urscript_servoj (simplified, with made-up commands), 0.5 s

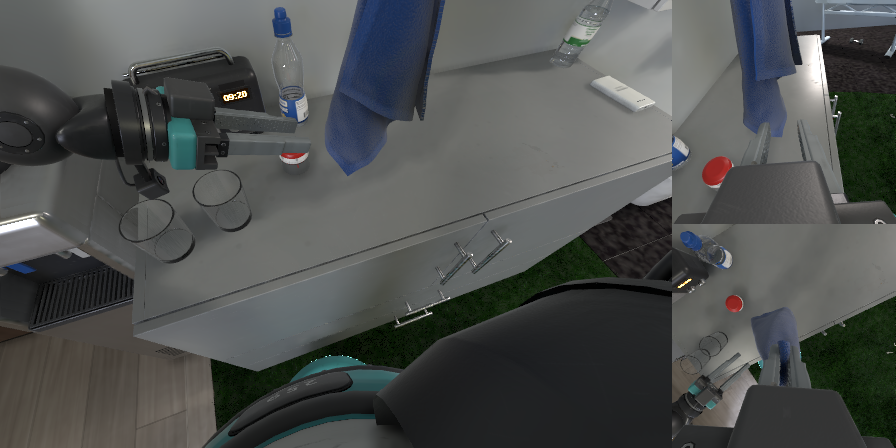R joints 145 30 -119 59 126 -115 57, 410 -227 1321, 4 -4 -100, -53 -85 1, 7. L joints 75 52 -80 127 94 -29 -14, 351 -62 1076, 15 -89 -42, -99 -16 -2, 30. Torso joints 263. Camera 75 -23 1299, 51 -18 -84, -33 -94 0
right: servoj([2.5338, 0.5206, -2.0710, 1.0353, 2.1971, -2.0058, 0.9976])
right: rq_move(231)
left: servoj([1.3150, 0.9109, -1.4043, 2.2194, 1.6341, -0.5121, -0.2520])
left: rq_move(159)
set_torso([0.263])

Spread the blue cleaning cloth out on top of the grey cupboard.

right: servoj([2.5587, 0.4781, -2.1624, 1.0052, 2.2532, -1.9969, 1.4090])
right: rq_move(236)
left: servoj([1.1029, 0.8217, -1.2992, 2.3393, 0.9237, -0.4618, 0.3606])
